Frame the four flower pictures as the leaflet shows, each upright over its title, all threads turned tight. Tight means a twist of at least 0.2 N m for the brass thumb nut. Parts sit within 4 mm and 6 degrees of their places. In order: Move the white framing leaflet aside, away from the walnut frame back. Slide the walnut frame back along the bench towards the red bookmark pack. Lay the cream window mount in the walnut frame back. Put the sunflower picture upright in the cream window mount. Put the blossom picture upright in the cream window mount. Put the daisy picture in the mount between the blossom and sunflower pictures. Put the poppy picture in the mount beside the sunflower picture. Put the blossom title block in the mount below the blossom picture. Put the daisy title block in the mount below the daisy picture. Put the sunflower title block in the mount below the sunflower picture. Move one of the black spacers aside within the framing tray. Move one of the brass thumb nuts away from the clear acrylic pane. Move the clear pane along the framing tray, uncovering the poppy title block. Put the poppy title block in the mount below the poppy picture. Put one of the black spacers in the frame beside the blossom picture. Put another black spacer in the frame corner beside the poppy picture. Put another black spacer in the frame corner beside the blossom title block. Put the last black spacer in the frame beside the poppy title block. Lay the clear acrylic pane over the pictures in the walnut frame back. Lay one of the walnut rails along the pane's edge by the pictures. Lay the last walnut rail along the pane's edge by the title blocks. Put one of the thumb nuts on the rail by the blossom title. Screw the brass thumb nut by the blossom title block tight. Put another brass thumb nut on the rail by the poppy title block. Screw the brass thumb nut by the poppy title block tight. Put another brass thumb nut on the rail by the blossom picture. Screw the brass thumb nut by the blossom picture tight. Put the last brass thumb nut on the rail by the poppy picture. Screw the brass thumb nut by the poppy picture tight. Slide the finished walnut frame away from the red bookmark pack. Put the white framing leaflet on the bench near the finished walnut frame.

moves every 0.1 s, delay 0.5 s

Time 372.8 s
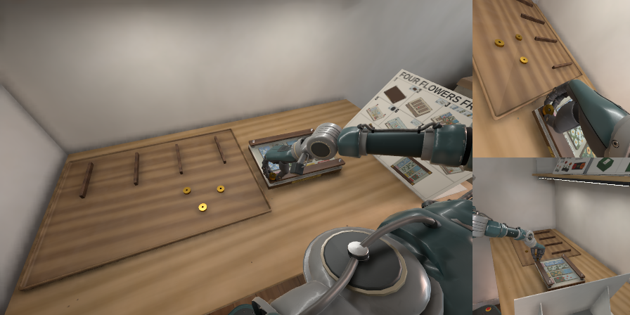C547 R533622346500600500425500566014t512531624i527559625m506560625r490543556l478542551e610539285 E462546

Rt516534484
Ri495479491
hold
R501500499500505499500
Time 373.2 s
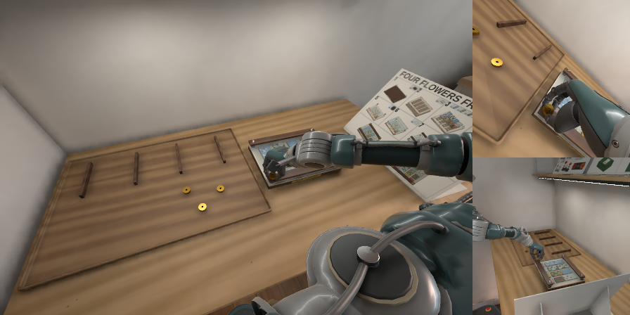C547 R533621346500600500462500593011t511532623i529556624m505560625r490543556l478542551e611543285 E462546

R500500499500514499500
R499500498499520500500t506534484i496476489m501488493
R499500498500523500500
R498499498500518500500t503534485
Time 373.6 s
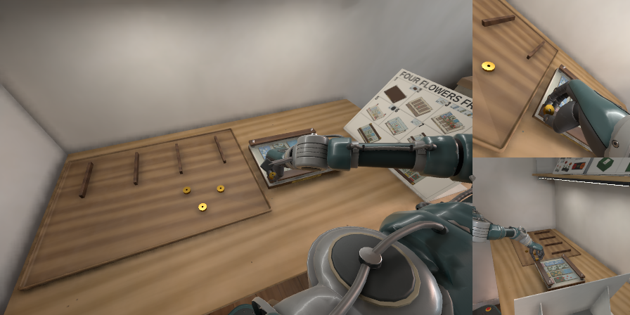C547 R533621346500600500469499595014t515530624i524560626m505559625r490543556l478542551e610545286 E462546

R497499499500509499500i490477488
R498499499500498499500t503518494i492487495m499493497
R498499499500486500500t502500500i501500500m500499500
R500499499500484501500t503499500i503500500m500499500
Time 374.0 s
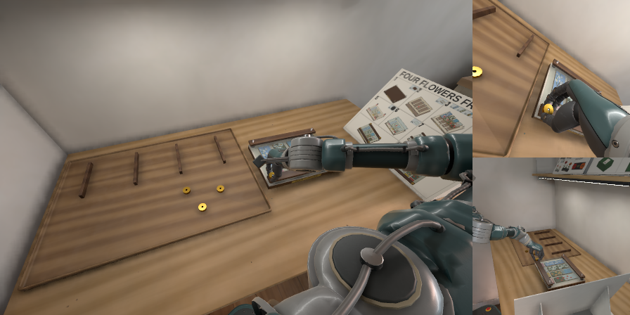C547 R534621346500600500489500599013t520530624i528559625m506558624r490543556l478542551e609546289 E462546

Rt502499500i502501500m500501500
Rt501499499i501501499m500502499
R497500499500499500500t500498499i501502499m500502499
R498500499t498493500i499510500m500509500r500498504l500499503
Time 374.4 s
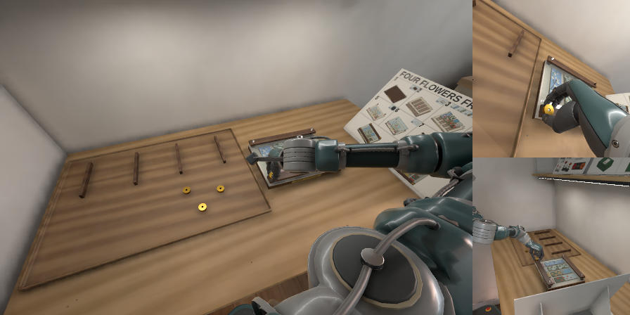C547 R533621346500600500499500600014t517530624i526559625m506559625r490543556l478542551e608548292 E462546

Rt497495501i497509501m500510501
Rt496498501i495506501m500508501r500498507l501498506
R500500499500496500500i495501500m500502500
R499500499500489500500m500499500r500500504l500500503e503500492
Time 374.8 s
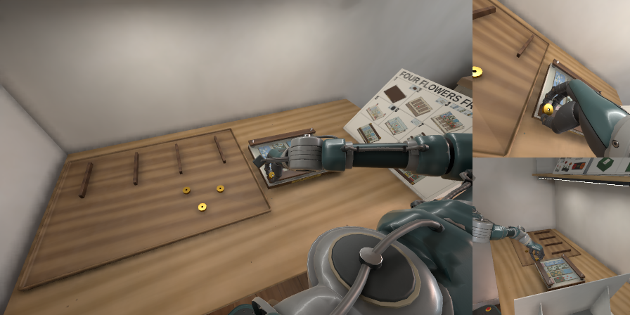C547 R533621346500600500485500599019t520527624i530561625m506561624r490543556l478542551e609546289 E462546

R499499499500488500500t499507500i498494500m500495500r500500503l500500503
R499499499500493500500t499506500i499495500
Rt500506500i499495500m500495500
Rt500505500i500494500m500495500r500500501
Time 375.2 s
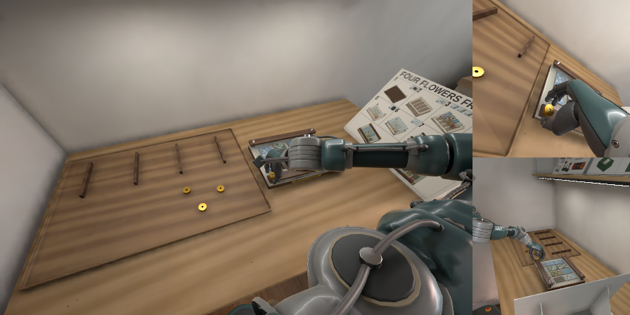C547 R533621346500600500484500599033t516523625i527570626m506571625r490541562l478540556e609546289 E462546

Rt500500499m500495500
Rt500502499i500499500m500499500
Rt501516495i499494497m500494497r500500499l501500499
Rt503530489i498488495m499489494r500500497l501500497
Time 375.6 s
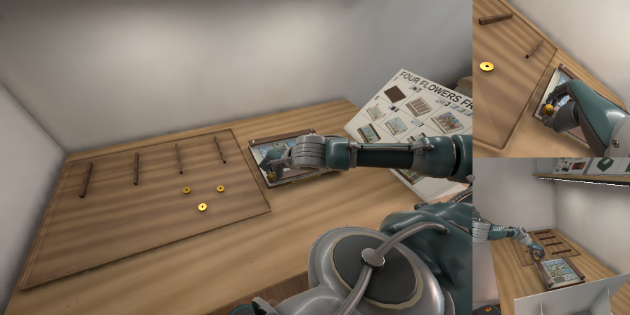C547 R533622346500600500471500596023t515528625i524565625m506567625r490540565l478539559e610546287 E462546

Rt504537483i497483493m499484492
Rt504536484r500500497l501500497
R500499500t504535484r500500497
Rr500500497l500500498
Rr500500497l500500498
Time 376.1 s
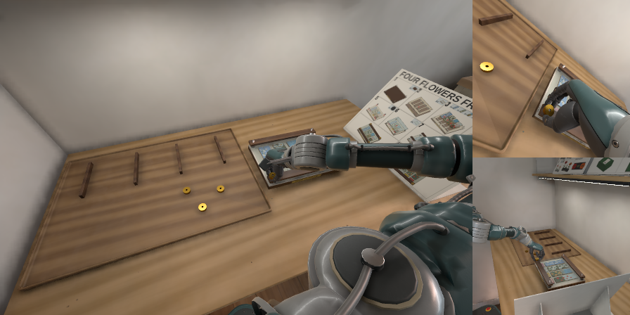C547 R533622346500600500471500596018t515529624i524562625m506563625r490540566l479539559e610546287 E462546

hold
Rr500501497l500501498
R500499500500506500500
R500499500500515499500
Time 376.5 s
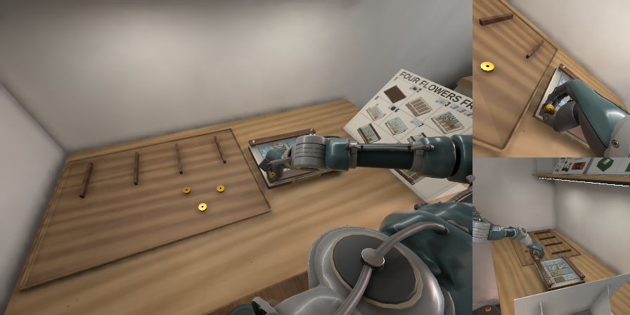C547 R533622346500600500471500596016t515531624i524561625m506563625r490540562l479539556e610546287 E462546

R500499500500523499500m499483492r500501498l500501498
R501500500500526499500
R502500500500526499500
R503500500500526499500t511535485i498487495m499479491r499502499
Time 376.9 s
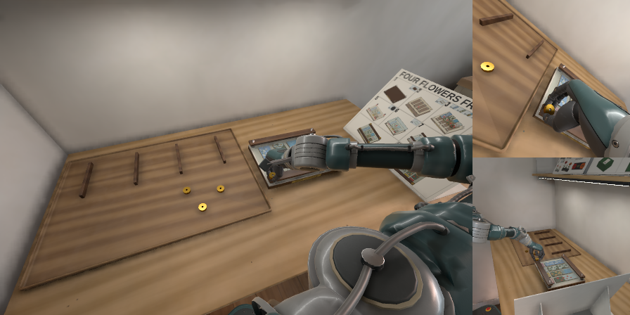C547 R533622346500600500472500596016t515531624i524561625m506564625r490541558l479540553e610546287 E462546

R503500500500521499500
R503500499499512499500t516535484i498490496m498477489
hold
Rt519536484
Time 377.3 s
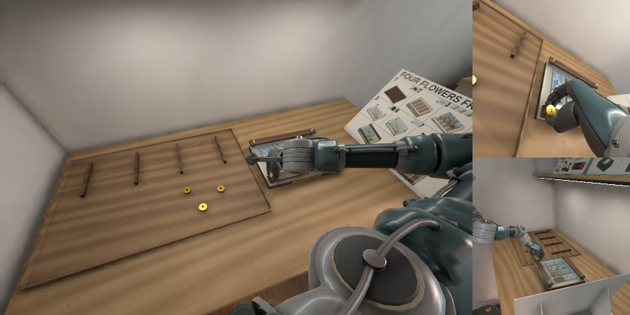C547 R533621346500600500503500600016t509532624i523559624m506566625r490542556l478541551e608548293 E462546

hold
R504500499499498499500t511519494i499496498m499487495
R504500499499491499500t499500500i500499500m500499500
R503500499499490500500t499499500i500501500m500501500
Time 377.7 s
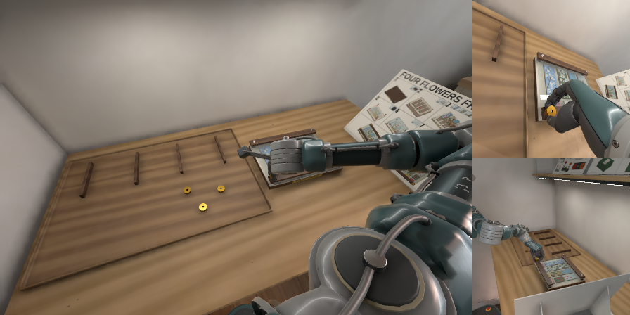C547 R533621346500600501524499597015t505531623i523556624m508567626r490543555l478541551e604551299 E462546

R503500499499495500500t499499499m500503500
Rt499499499i499501499m500504500
Rt499498499i499502499m500504500
Rt504493501i500508501m499505500r500498504l500500502
Rt507495501i500510501m499502500l500499503
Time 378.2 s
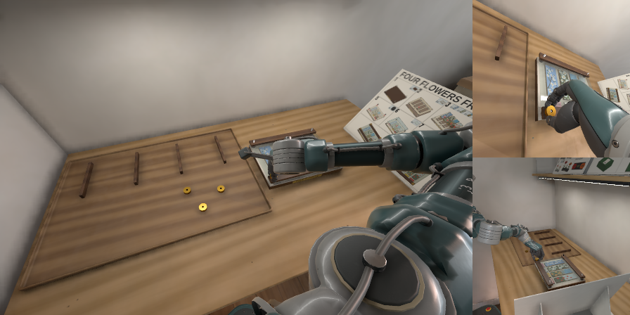C547 R533621346500600501517499599017t507530624i524557624m508567626r490543555l478541551e606550298 E462546

Rt507497501i500509501m499499500r500498507l501498506
Rt505500500i500503500m500497499r500500504l500499503
Rt503501500r500500504l500500502
R498500499i500499500l500500502
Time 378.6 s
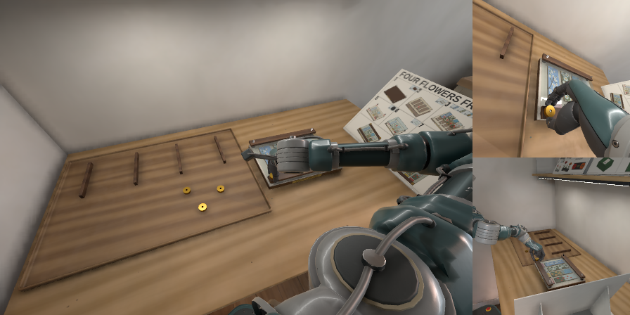C547 R533621346500600500512500599023t505527623i523561624m508571626r490543555l478541551e606550296 E462546

R497500499r500500502
Rr500500502
Rl501500501
Rr500499501l501500501
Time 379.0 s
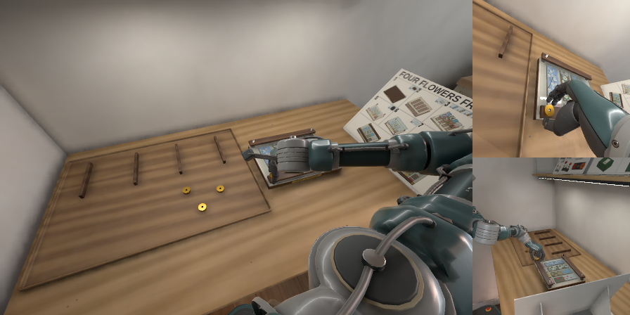C547 R533622346500600500513500599033t513523624i523571625m507571626r490541562l478540556e606550296 E462546

R500498499
R500490499l500500501
R497481498500497500500t500496500i500504500m499503500
R484476497500486500500
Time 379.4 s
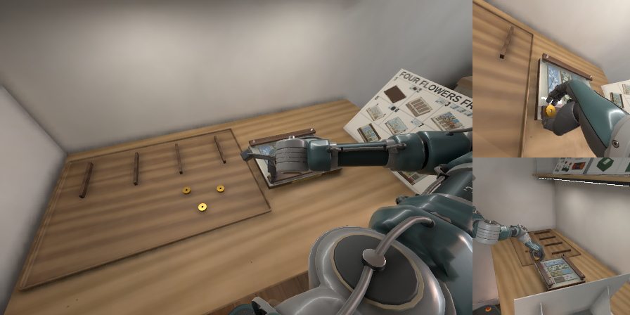C547 R533622346500600500513500599031t515524624i524570625m507570625r490541565l478540558e606550297 E462546

R469478495500474500500
R458484494500464500500
R453490493500459500500
R452496492500458501500
R452501492500458501500
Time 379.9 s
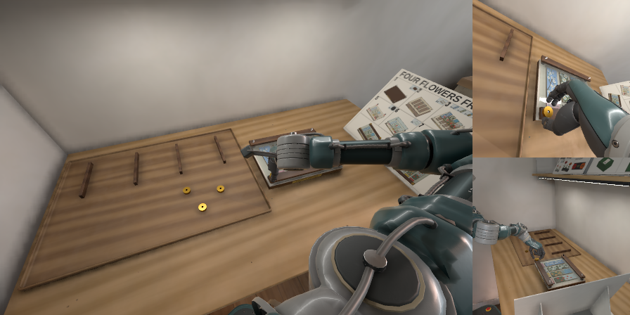C547 R532618346500600500511500599033t515523624i524571625m507571625r490540566l478539559e606549295 E462546

R452508492500458501500
R453515493500459501500
R461522494500466501500
R472526495500475501500
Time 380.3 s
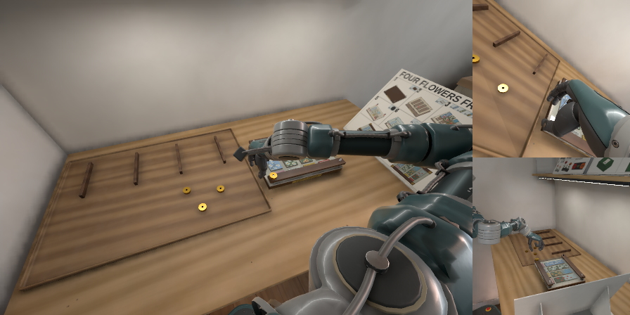C547 R516611344501600500464501593039t514520624i524574625m506573625r490540566l478539559e604550299 E462546

R484525496500485501500
R492520497500493501500e494502507
R497512497
hold
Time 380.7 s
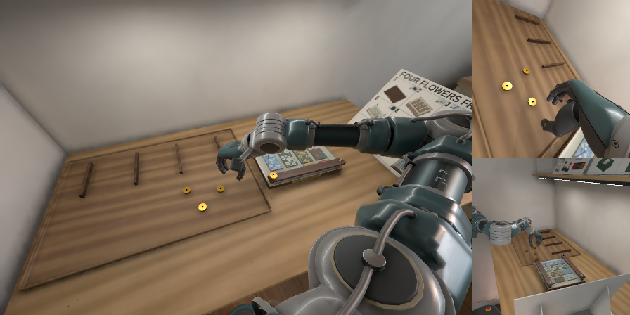C547 R496614341501600500416501555039t514520624i524574625m506573625r490540566l478539559e596555310 E462546

hold
hold
hold
hold
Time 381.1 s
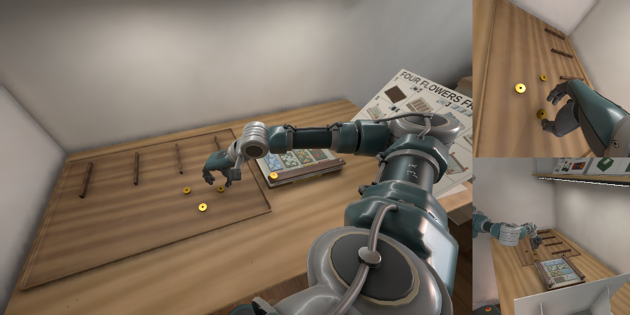C547 R488623340500600500405501532039t514520624i524574625m506573625r490540566l478539559e590559316 E462546

R501499499
hold
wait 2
R501507499
R503514500
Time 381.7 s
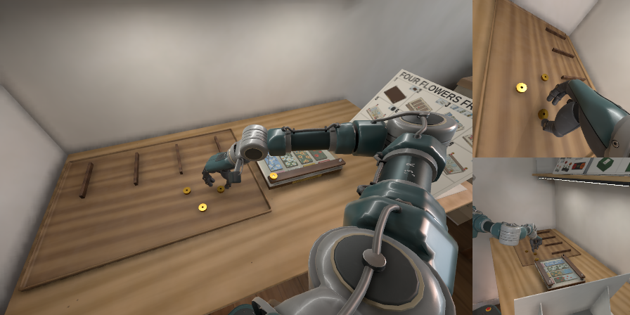C547 R488625340500600500405500532039t514520624i524574625m506573625r490540566l478539559e589559317 E462546

R502516500
R501514499t501503500i500498500m500498500
R500510498501499500500t501505500i500496500m500496500
R500506498m500496500
Rt500504500i500496500m500496500
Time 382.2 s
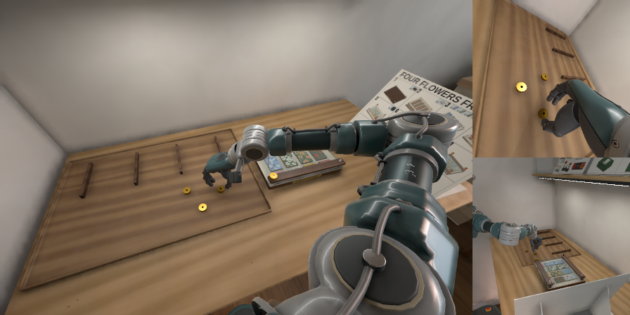C547 R488626340500600500405500532039t514520624i524574625m506573625r490540566l478539559e589559317 E462546

Rt500503500i500496500m501496500
Rt500503500i500496500m501496500
Rt500503500i500496500m500496500
R499500499t500504500i500496500m500496500
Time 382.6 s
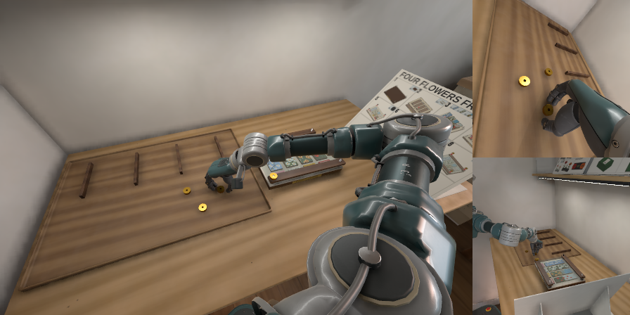C547 R489632340500600500405500531034t515522624i524572625m506571625r490540566l478539559e589560317 E462546

Rt500504500i500496500m500495500
Rt500504500i500496500m500495500
Rt500501500i500501500m500499500
Rt500506499i500499500m500499499
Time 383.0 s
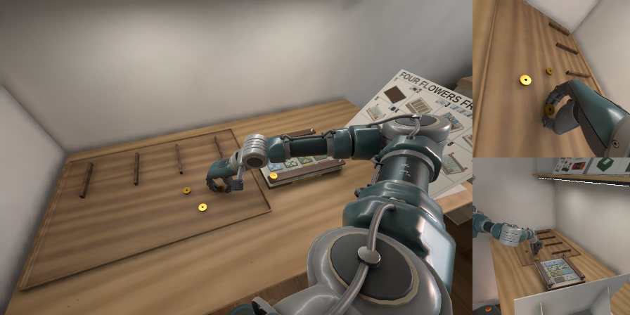C547 R489633340500600500405500531026t515526624i524567625m507566625r490540566l478539559e589561317 E462546

Rt500510497i499497499m500497498r500500497l501500498
Rt501513497i499495499m499495498
Rr500500497l501500497
Ri499494498m500494498r500500497
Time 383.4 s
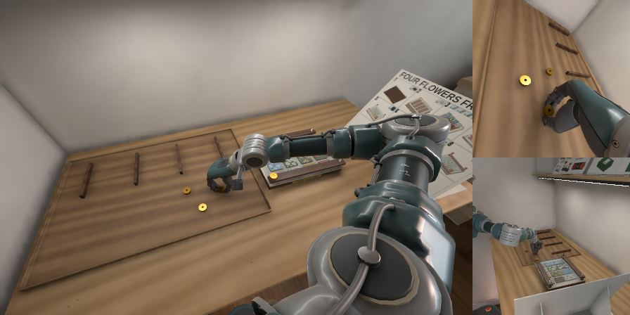C547 R489633340500600500405500531020t515527625i524563625m507562626r490540566l478539559e589561317 E462546

Rm500494498r500500497l500500498
R500496499r500500497l500500498
R500488499
R501478499r500501497l500501498
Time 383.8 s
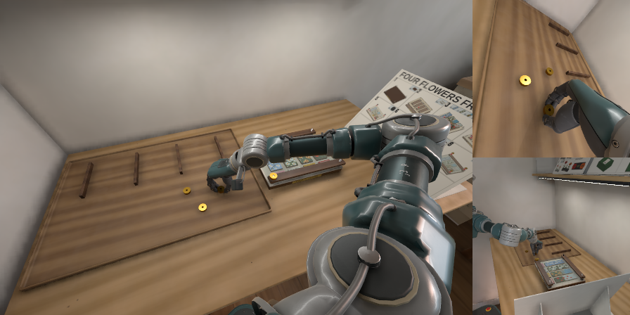C547 R489633340500600500405500531019t515529624i523563625m506562625r490540564l479540557e589561317 E462546

R503471499500499500500
R510468501500496500500t500512497r500501498l500501498
R522469504500492500500
R534472507500488500500
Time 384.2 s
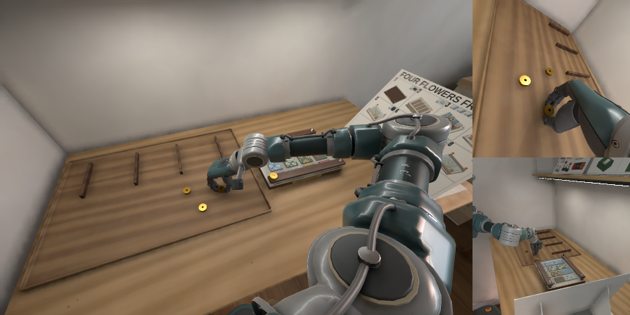C547 R489632340500600500405500531018t515529624i523562625m506562625r490540560l479540555e589561317 E462546

R544477509500484500500r500501499l500501499
R550482511500481500500
R555487512499480500500e517494477
R558492513499479500500r499501499e513498481
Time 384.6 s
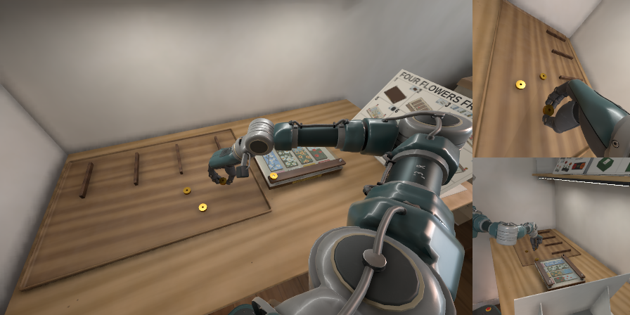C547 R492620341500600500404500527018t515529624i523562625m506562625r490541558l478541552e592558314 E462546

R560497513500478500500
R560499512500477499500
R560500512500477499500
R561500513500478499500
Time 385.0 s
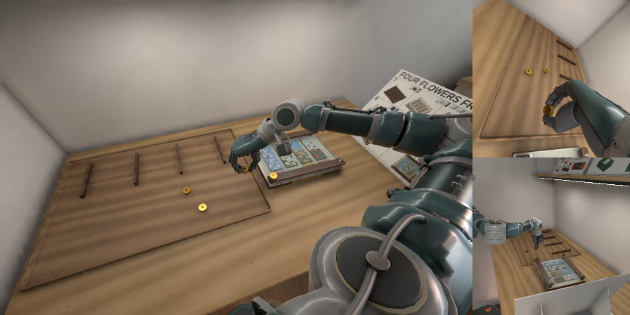C547 R512611346500600501400500503018t515529624i523562625m506562625r490542557l478542551e601552303 E462546

R562501513499478499500
R561501513499477499500
R560501513500477498500
R560502513500478498500
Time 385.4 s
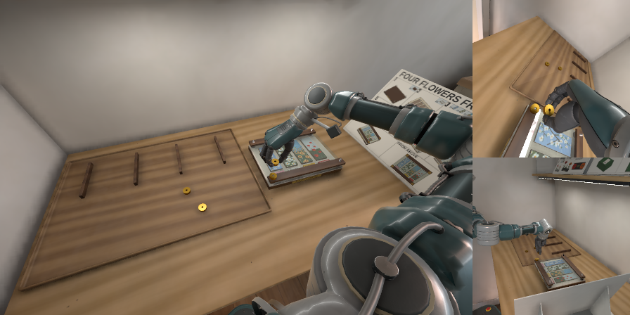C547 R534609350500600501403500475018t515529624i523562625m506562625r490542556l478542551e606551296 E462546

R561504513500478498500
R558507512499479498500
R551509510499481498500
R541511507500484498500
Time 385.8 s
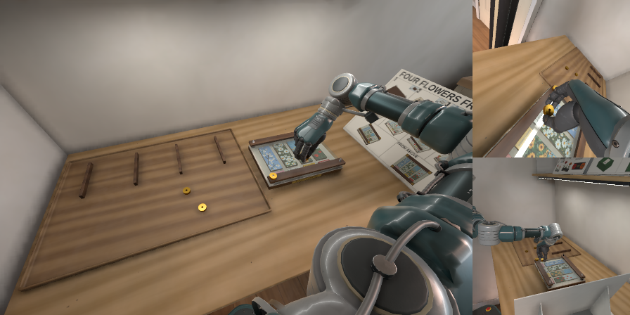C547 R563609357499600501419499441018t515529624i523562625m506562625r490542556l478542551e605551297 E462546

R528513505500489498500
R516512502500494498500
R507507500
R502501498
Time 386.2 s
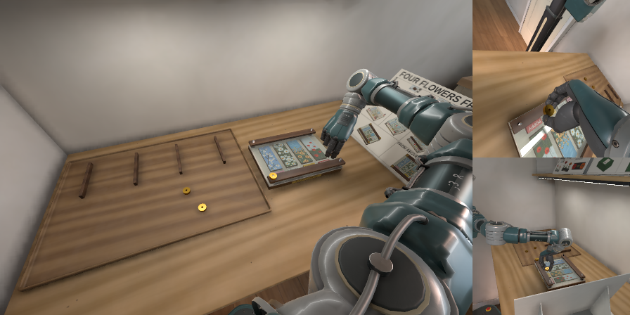C547 R588611362498600500441499419018t515529624i523562625m506562625r489542556l478542551e600553304 E462546

hold
R500499498500500499500
R499501498
R499503498
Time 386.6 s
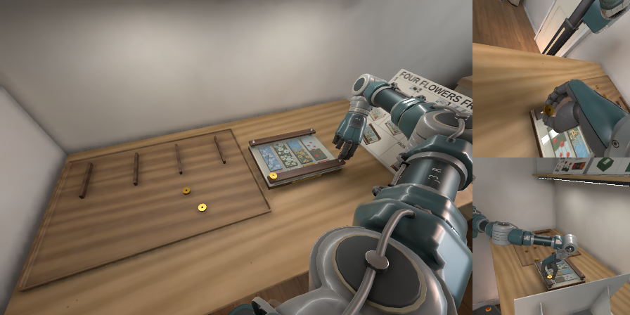C547 R598616365499600500453500412018t515529624i523562625m506562625r489542556l478542551e596555310 E462546

R500504498
R499503498
R498502498
R498501497
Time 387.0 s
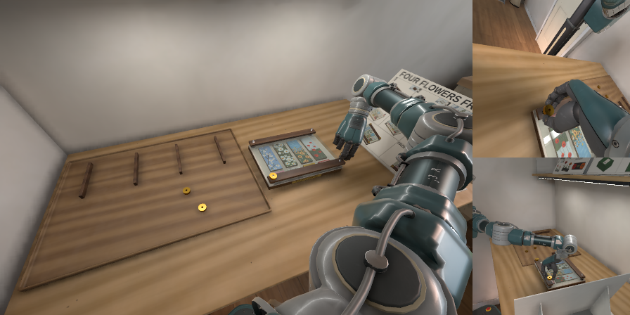C547 R598616365500600500453500412018t515529624i523562625m506562625r489542556l478542551e596555310 E462546

R498502497
R499502498
R499501498
hold
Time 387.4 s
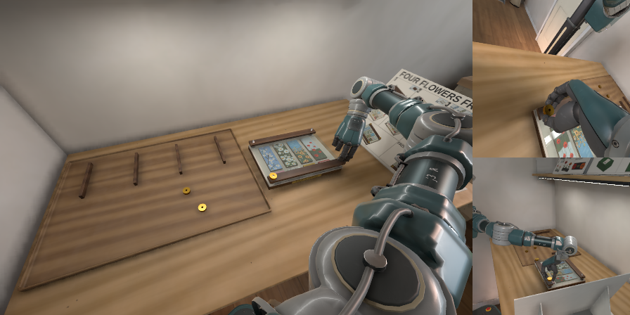C547 R598618365500600500453500412018t515529624i523562625m506562625r489542556l478542551e595556310 E462546

Rt500508498i500497499m500496498r500501500
hold
hold
Rm500496499
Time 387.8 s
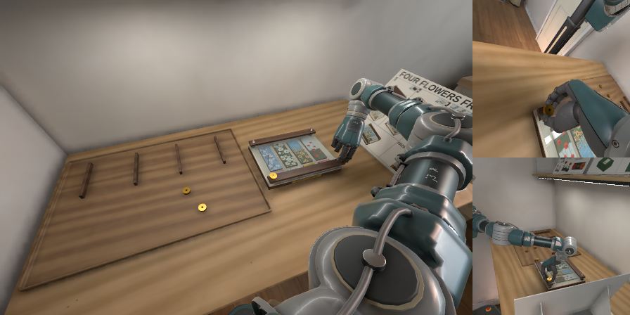C547 R598619364500600500453500412018t515529624i523562625m506562625r489542556l478542551e595556310 E462546

hold
hold
R499499497
hold
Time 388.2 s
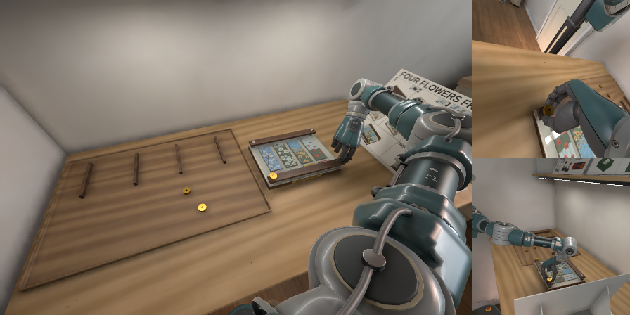C547 R598619364500600500453500412019t515528624i524562625m506562625r490543556l478542551e596556310 E462546

hold
Rt501511497
Rt502512497i499496499m500495498
R500501498t502513497
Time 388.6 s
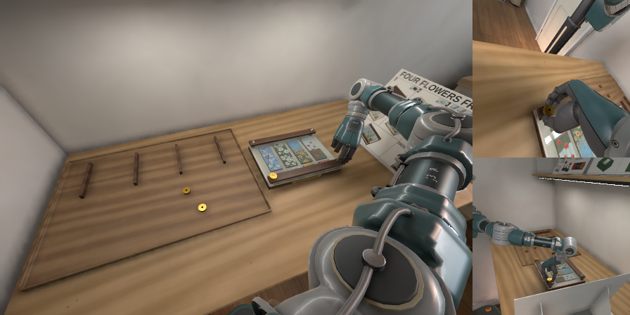C547 R598619364500600500453500412019t515528624i524562625m506562625r490543556l478542551e596556310 E462546

R501503498
hold
R500501498
hold
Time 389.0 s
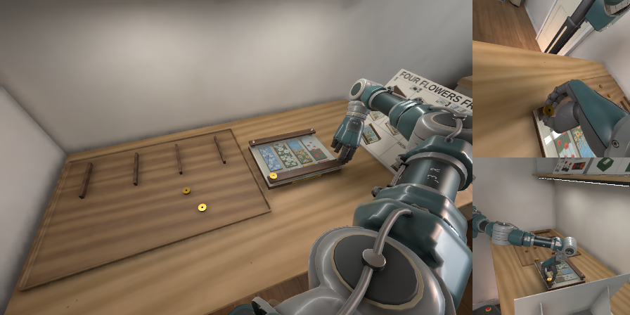C547 R598619364500600500453500412019t515528624i524562625m506562625r490543556l478542551e596555309 E462546

hold
Rt501514496i500495498m500494497
Rt501515496i499494498m499493497
hold
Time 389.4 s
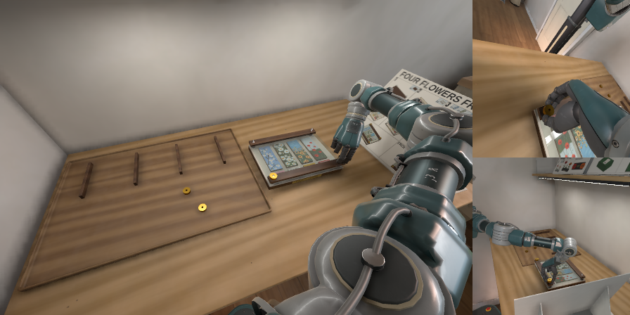C547 R598620364500600500453500412018t515529624i523562625m506562625r490543556l478542551e596556310 E462546

hold
Rt502515496
hold
R500498497500513500500
R500499498500537500500
R501499498501554500500
R501498498501560500500
R500498498501561500500
R500499499500561500500e529499449
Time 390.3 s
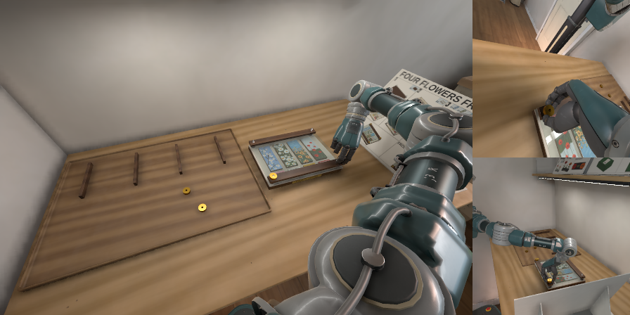C547 R598621364500600500453500412018t514529624i523562625m505561625r490543556l478542551e595556310 E462546

R500499499500561500500e530522439
R499500499501567501500
R499500499502565501500
R500499499502553501500
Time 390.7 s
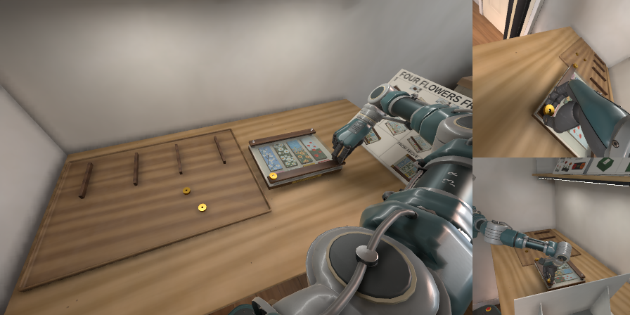C547 R598621364501600500413501450018t514529624i523562625m505562625r490543556l478542551e602551301 E462546

R500500499501545500500
R500500499501536500500
R500500499501525500500
R500500499500518500500
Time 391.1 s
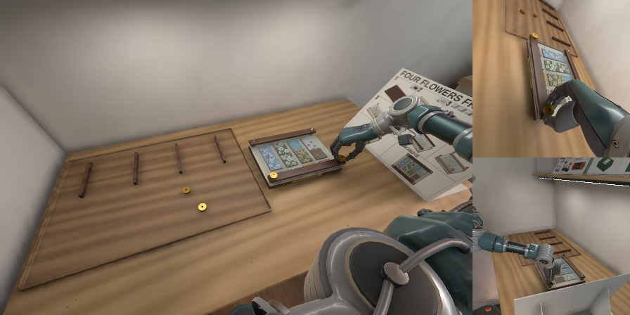C547 R598620365502600499405502532018t515530624i523563625m506562625r490543556l478542551e613552278 E462546

R500500499500515500500
R500500499500515499500e492477511
R500500499500515499500
R500500499500515500500
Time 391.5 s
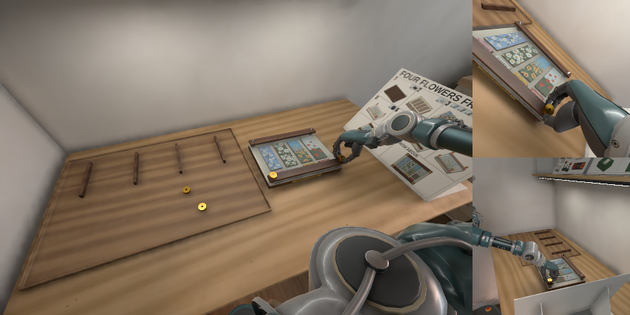C547 R598620365500600500458500591018t515530624i523563625m505562625r490543556l478542551e615540269 E462546

R500500499500516500500e481470522
R500500498500515500500e482476521
R499500498500514500500e493493510
R499501498500514500500
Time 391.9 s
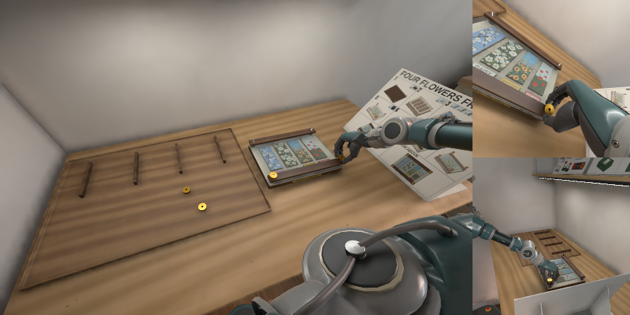C547 R598620365500600500479500598017t515530624i523563625m506562625r490543556l478542551e611529272 E462546

R499500498500514499500
R499500499500514499500
R499501499500514500500t500513496i499492498
R499500499500513500500
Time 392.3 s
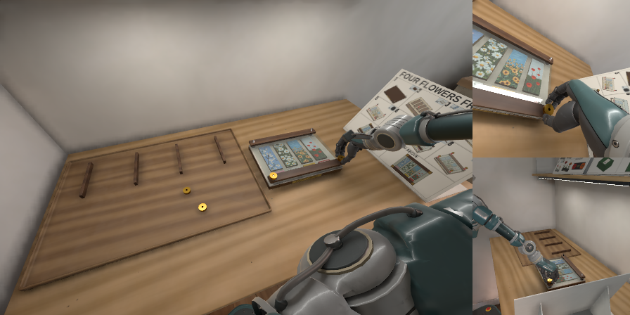C547 R598620365500600500503500600017t516530624i523563625m506562625r490543556l478542551e604517279 E462546

R499500499499513499500
R499500499499518499500
R499501499500535500500t499509498i499495499m501495498e498510517
R500501499500551500500i499494499
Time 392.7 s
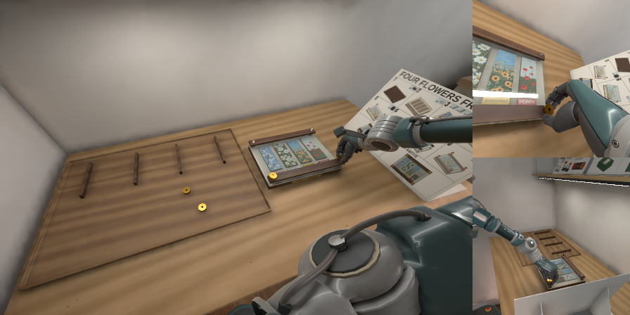C547 R598620365500600500521500598017t516530624i523563625m505562625r490543556l478542551e607522277 E462546

R500501499500558499500t500511497m500494498
R500501499499560499500t501514496i499493498m500493497
R500500498499561499500
R500500498499561500500
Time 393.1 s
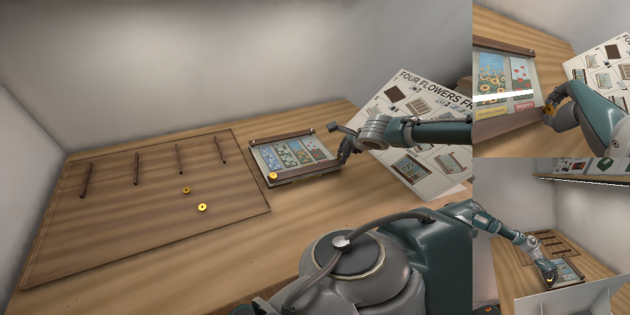C547 R598620365500600500545500589017t515530624i524563625m505562625r490543556l478542551e608525277 E462546

R499500498499560500500t502515495i499495498
R499500498499554500500t501511497i499496499m499496498
R499500498499533499500t500503500i500499500m500499500
R500500498500512500500t500499500i500501500m500501500
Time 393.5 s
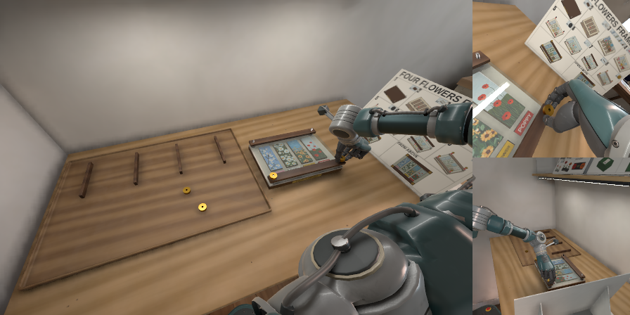C547 R598620365500600501596500529018t514529625i524562625m506561625r490543556l478542551e606534290 E462546

Rt500499500i500501500m500501500
Rt500499500i500502500m500502500
Rt500499500i500503500m500503500
Rt501496500i500506500m500507500r500499502l500499501
